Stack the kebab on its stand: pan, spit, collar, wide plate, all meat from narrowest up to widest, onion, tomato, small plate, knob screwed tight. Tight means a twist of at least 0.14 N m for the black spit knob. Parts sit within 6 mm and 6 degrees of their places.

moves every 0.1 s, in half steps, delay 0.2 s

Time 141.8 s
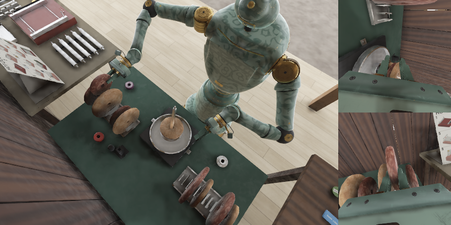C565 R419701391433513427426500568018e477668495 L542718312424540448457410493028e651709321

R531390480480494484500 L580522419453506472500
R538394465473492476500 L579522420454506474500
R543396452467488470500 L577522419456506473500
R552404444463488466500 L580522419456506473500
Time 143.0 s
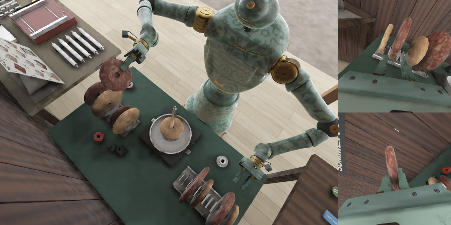C565 R456650366449502414446578534018e473658484 L592732260433517428426485565036e684682321

R610494448476490459500e491508410 L474506456
R608500450480484464500 L482500481
R606504450483478470500 L493498495
R600510449487470474500
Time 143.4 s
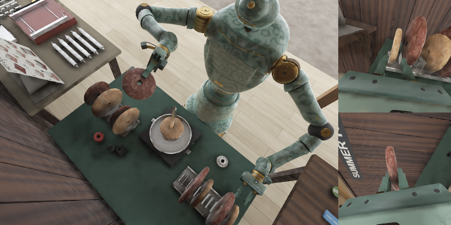C565 R480648355454502411475596515018e470659465 L590735244433512427427500568036e676689319

R596512451490466477500
R581512458492468483500e506516462
R561510469495474488500
R535506485497486494500
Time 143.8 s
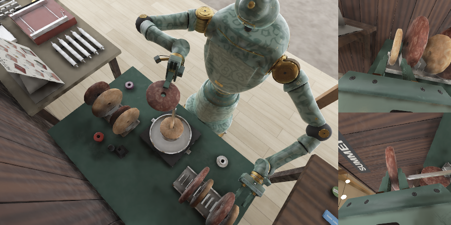C565 R502650343474501404494600503018e471664450 L590735244433512427426500568036e676690319

R510502496499496499500
hold
hold
hold
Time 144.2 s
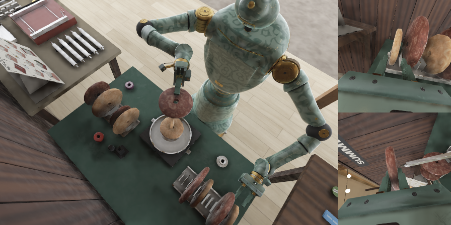C565 R510652339485500401500600500018e472665446 L590735244433512427426500568036e675690319

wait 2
R500502494
R502510487
R502520490
R501530499
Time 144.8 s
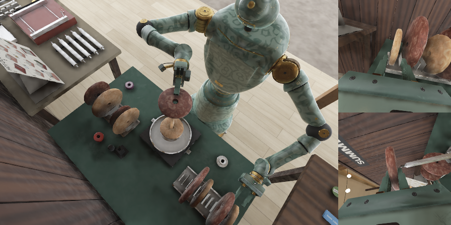C565 R510652338485500401500600500018e472665446 L590735244433512427426500568036e675690319

R501534501
R501532501
R501518501
hold
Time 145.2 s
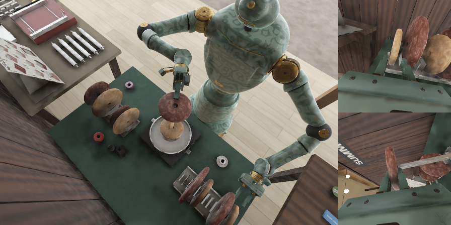C565 R510659337485500401500600500018e472670445 L589735244433512427426500568036e675690319

hold
hold
R500498500
hold
hold
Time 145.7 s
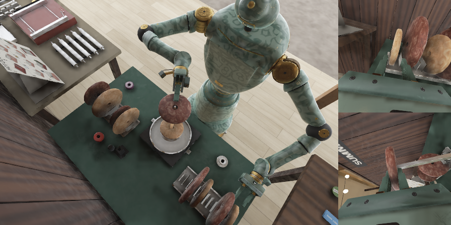C565 R510661337485500401500600500018e473672446 L590735244433512427426500568036e675690319

hold
R500526503500500500500 L495496494
R497558503501500499500 L488494487
R497582503501500499500e505542514 L484492482
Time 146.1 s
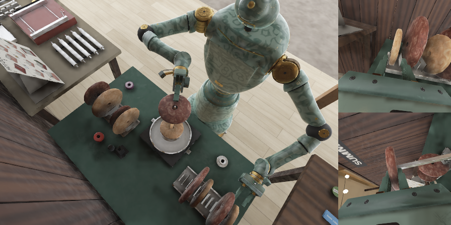C565 R510662337485500401500600500018e473672446 L589735244433512427426500568036e675690319

R497592503504500499500e508544515 L485492481
R497596503506500500500e511550515 L484496482
R496600504506500500500 L481500479
R496596504504500499500 L478504479
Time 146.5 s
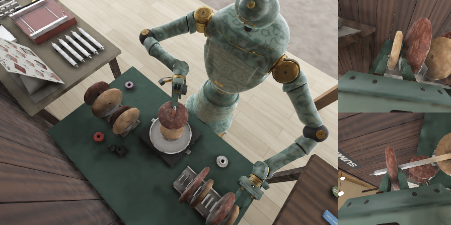C565 R509680337485503401501600503018e474681448 L586734240433512427426500568036e672691318

R497594503504500499500 L478502479
R498580504504500499500 L482502481
R498562504506502500500e510520505 L485500484
R497544503508502500500 L486500488
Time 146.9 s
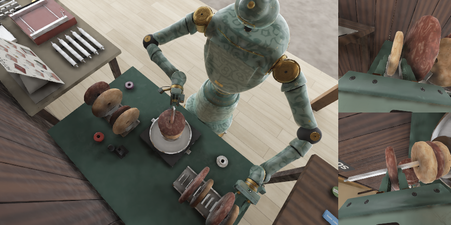C565 R509702338486507401501600507018e477692452 L581735235433512427426500568036e667694316

R499530501510500499500 L489500488
R499516501 L493500493
hold
hold
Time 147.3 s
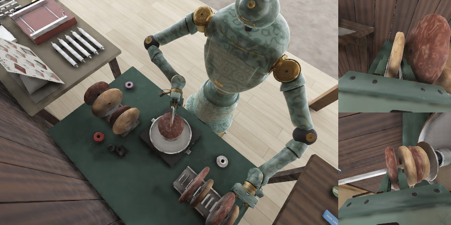C565 R508711338486514402502599514018e478695452 L579735232433512427426500568036e662695315

hold
hold
R500498500500502500510 L500500500500500500464
hold
hold
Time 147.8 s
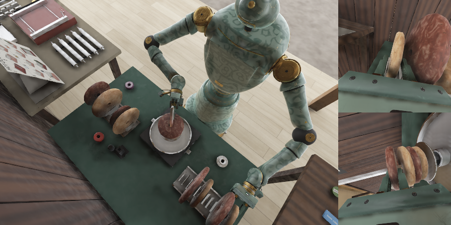C565 R508711338486514402502599514020e478695452 L579736232433512427426500568036e662696315

hold
L500498503
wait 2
R497498508511500498500 L504466507
R489498518526502495500 L509432513
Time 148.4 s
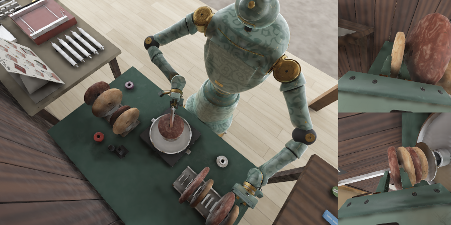C565 R508711338485514402502599514028e479695452 L579736231433512427426501567018e662696315

R477498543530516494500 L513402518
R464500568529532493500 L515392519
R447500584526538496500e489480532 L515388519
R433500583520536504500e490480542 L516392518
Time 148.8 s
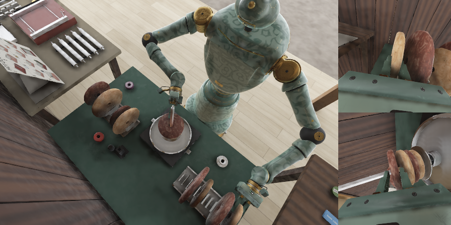C565 R505711342481528406506596528028e476689453 L581724233433513427426500567018e669688315

R433510564520520519500 L513392523500502503500
R445516537524502535500 L509394530501502504500
R449520525526492544500 L501398540505502509500
R454520523526490544508 L493402552511504515500
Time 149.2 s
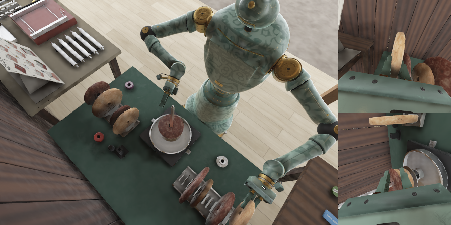C565 R493712358459541418510591541028e474685461 L584702238433513427426499568018e678674315

R454518523526490544500 L483408573517504522500
R454520523526488544500 L472416591523506528500
R455518522526488544500e495480515 L461430603527508532500
R455518522525488542500e497482511 L454444610531508534500
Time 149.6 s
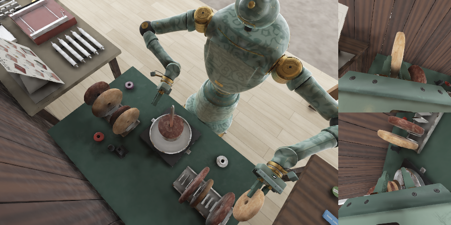C565 R482716363451542424478579558036e473681466 L582682250430513429428485568018e685666319

R454518521526488544500e498486510 L445450612534510537500
R454518521526490544500 L438452610537510537500
R457516521525490542500 L430452604539510537500
R457516521525488542500 L423454600539512537500e431516460
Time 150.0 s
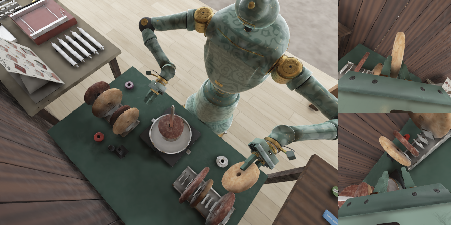C565 R472721368444540427450554568036e472677469 L572670273423511437440453565018e685664319

R454518521526488544500 L415452594541512536500e411518454
R454518518525490542500 L410452588541512533500e395522453
R449520498520492533500 L406456584541514533500e380524461
R449520476513494520500 L403456581541514533500e373524470
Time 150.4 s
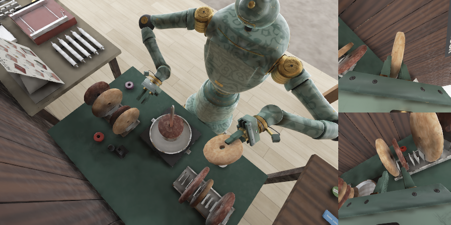C565 R463725372438534429431520570036e472676471 L556660294417507445461422549018e671668311

R468514480507498510500 L404466582540516529500
L407476585537520523500
L414488584532524517500
L423498581528526515500
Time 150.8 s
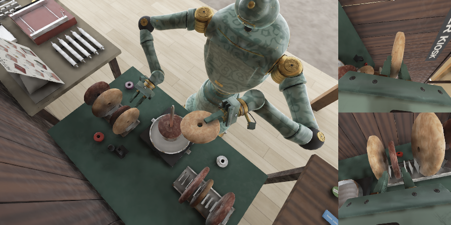C565 R453729369436531430426500567036e471676467 L535652312410503456486404523018e644673304

L437504568521522511500
L454506550514518506500
L479504527507510505500
L497500508
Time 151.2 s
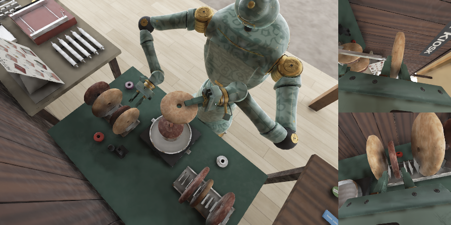C565 R453729369436531430426500568036e471676467 L517651328404501472498400503018e624679306

hold
hold
hold
hold
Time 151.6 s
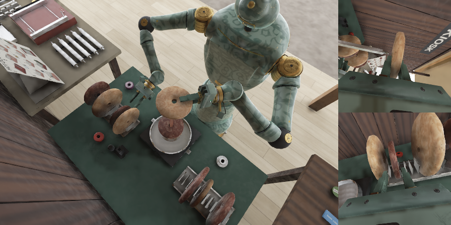C565 R453729369436531430426500568036e471676467 L514652332403500477500400500018e621681307

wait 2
L497502497
L495510494
L497520497e506508500
L500530500
L501534501
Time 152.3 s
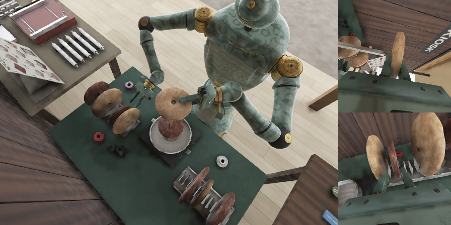C565 R453729369436531430426500568036e472676467 L513653331403500477500400500018e622681307

L501532501
L501518501
L501504501
hold
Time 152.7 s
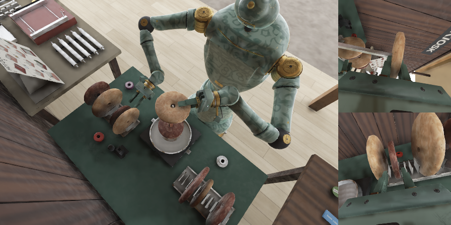C565 R453729369436531430426500568036e471676467 L513661331403500477500400500018e623685308

hold
hold
R492500491 L501532501500500500500
R481504482 L501566501500500497500
R476506476 L501590499502500496500
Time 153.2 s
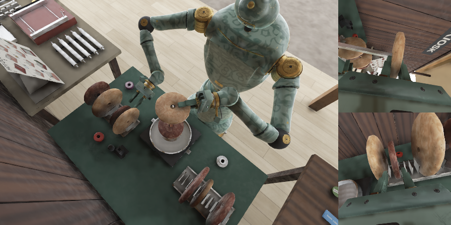C565 R453729369436531430426500568036e471676467 L513662331403500477500400500018e624686308

R476504476 L501602501503500494500
R476506476 L503608503503498494500
R476508473 L503606503500498494500e522546524
R477510475 L503594503500500494500
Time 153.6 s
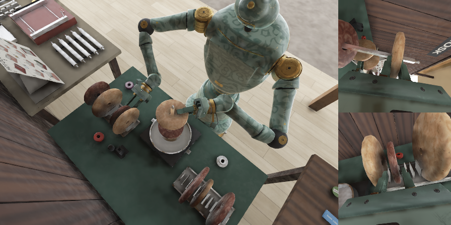C565 R448731365436531430426500568036e471676463 L513680331403504477496400499018e628696312

R481508477 L501578501502500493500
R484508479 L501556501503500492500
R485506484e502498479 L501538501502500490500
R492502491 L501518501
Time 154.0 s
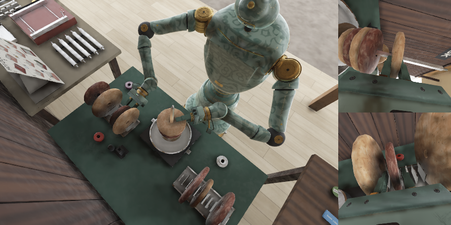C565 R443733359436531430426500568036e472678458 L513701331403509476491400498018e632705316

L501504501
L501498501500500500500
hold
R500498500500500500464 L500496500500500500510
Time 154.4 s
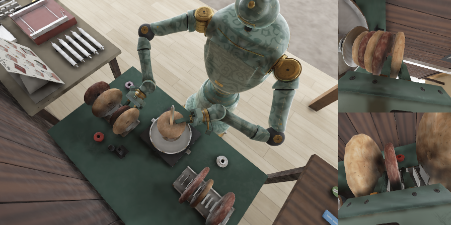C565 R440734356436531430426500568036e472677455 L514707331404514477487401497018e632706317

hold
hold
hold
hold
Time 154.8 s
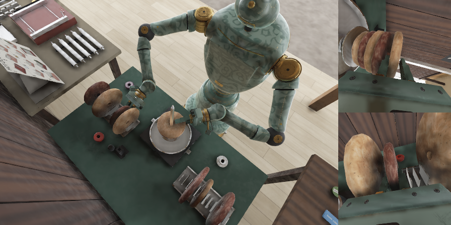C565 R440734356436531430426500568018e472677455 L514707331404514477486401497028e632705317

hold
R512474513 L509500498503500489500
R523444525 L522500491507496475500
R530418532 L550498481508484471500
R534408537496500498500 L581500470508470471500
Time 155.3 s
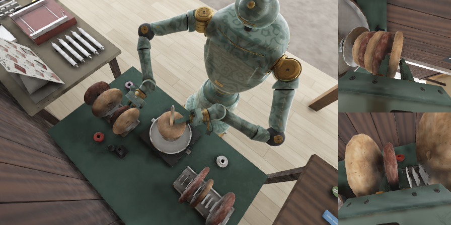C565 R441733357436532430426500568018e472676456 L514707331404517477483402496028e632704316

R535400536489502491500e496454555 L594500452507462478500
R535392533482504484500 L595502438499464482500e549484491
R536384527473508476500 L578514434481478479500
R534378526467510470500 L555526439464494476500
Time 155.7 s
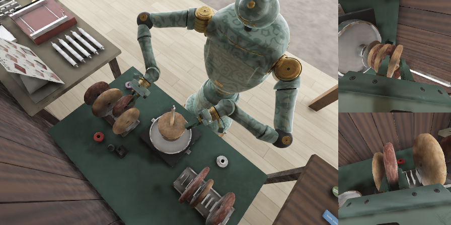C565 R448714365436532430427505568018e470667468 L529707324416537461467407485028e638699312

R533378527465510467500 L544532444454502474500
R534374526463510466500 L541532447453504472508
R537372526463510466500 L541532447453506472500
R539376522463508466500 L539532448453506472500
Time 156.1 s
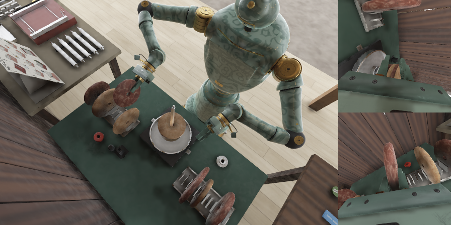C565 R456690371439530427436534568018e472660479 L542711311426539446452412502028e648694311

R545388508462506464500e505468514 L538530449454506474500
R553398492459502464500e502468496 L538530449454506474500
R564416469458494466500e497478476 L538530449453508472500
R570438449456488467500e490490460 L539530451453508472500
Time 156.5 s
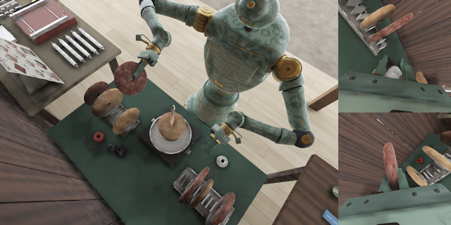C565 R464665375442527423454567558018e474654485 L551718299431533436436430533036e656691311

R574460433458484468500e486502443 L539528451454506474500
R577474421459480470500e486512426 L536530451454506474500
R584484417463476471500e490518417 L536528451454506474500
R590492418469474472500e493526412 L533528451457506474500
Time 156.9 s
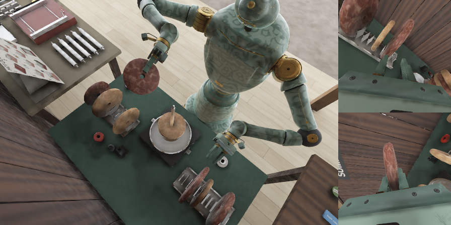C565 R479652365454515413472591531018e472651476 L559725289433524430427461556036e662689312

R590500423479474474500e498528412 L511524444466504480500
R585506430484476477500e504528418 L487518441477504486500
R570506444489478483500e506522438 L486510464489502494500
R556506460494482487500e508518452
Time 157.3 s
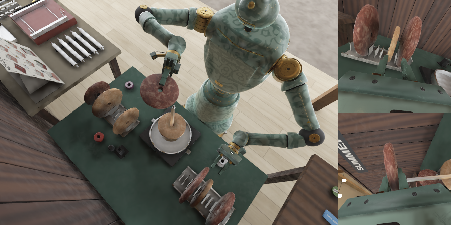C565 R497651346473503404490599506018e470656457 L564731277433514427426494567036e663688312

R532502482e504508475
R510498496499498499500
hold
hold
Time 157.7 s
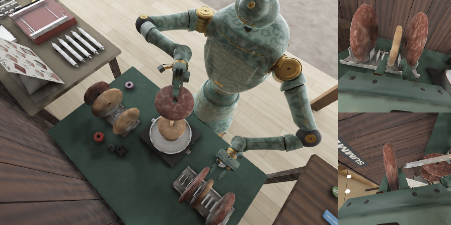C565 R509652337485500401500600500018e472659446 L563733272433512427426500568036e661689312

L500498500
hold
hold
hold
R499502496
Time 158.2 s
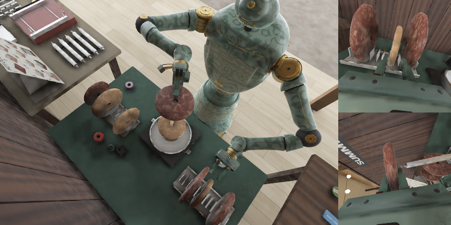C565 R509652337485500401500600500018e472659447 L562733272433512427426499568036e661689311

R496510490
R497522494
R499530499
R500534503
R501530501
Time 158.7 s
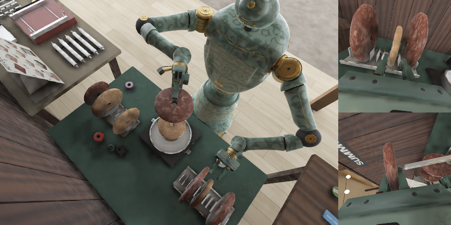C565 R508655336485500401500600500018e472661446 L562733272433512427426499568036e661689311

R501518501
hold
hold
hold
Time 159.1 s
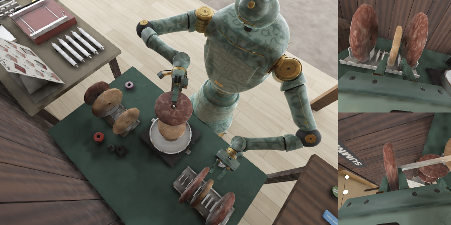C565 R508661336485500401500600500018e472666446 L562733272433512427426499568036e661689311

hold
R500528500500500500500 L493496493
R499560501501500499500 L485494481
R499586501504500499500e504546507 L481494477
R499596501506500500500 L481496477
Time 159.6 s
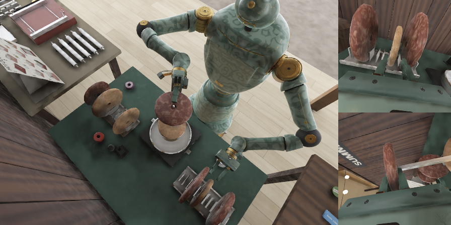C565 R508664336485501401500600501018e472668446 L562732271433512427426499568036e660689311

R500600503506500500500 L480498475
R499596501507500499500 L476500473
R499584501506500497500e510538505 L477500475
R500566500504500499500 L480502478
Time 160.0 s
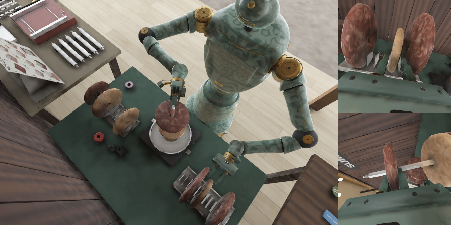C565 R508684336485505401500600505018e474679448 L558732266433512427426500568036e656689310

R501548501508500500500 L482502481
R500534503510500499500 L485500484
R501516501507500499500 L492500491
hold
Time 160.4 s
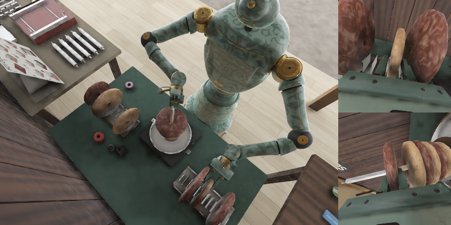C565 R508700336486511402501599510018e475685449 L553733260433512427426500568036e651690310

R500496500
hold
hold
R500498500500500500510 L500498500499500499464
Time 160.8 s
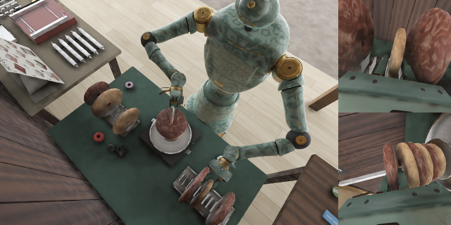C565 R508702336486514402502599514018e475685448 L551733259433512427426500568036e650690309

hold
L501498501500500500500
R501498501
hold
